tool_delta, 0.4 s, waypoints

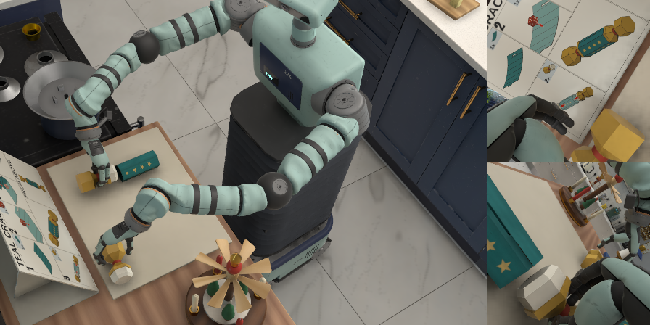R -242 1380 946, -12 97 -20, 54 -10 -83, 20, tips 13 22 104, 18 54 105, 4 56 105. L -167 1355 707, 0 98 -19, 91 8 41, 52, tips 12 -7 104, 18 -71 105, 3 -72 105. Base. Camera 1433, 9 80 60, 99 -11 0

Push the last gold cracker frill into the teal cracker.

R502497509501500500485t501512497i500493498m500495498 L500500500500500500499t500500500i500500500m500500500 B500500501
